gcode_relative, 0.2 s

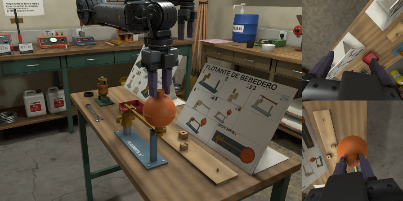R 428 -372 270, 0 1 -100, -45 -89 -1, 35. L 272 170 361, 0 0 -100, 0 -100 0, 94. Base. Camera 762 -988 510, -47 80 -36, 86 51 0

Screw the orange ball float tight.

T1 G91 G1 X-0.4 Y0.2 Z0.0 A0.0 B-0.3 C23.3 S35.4
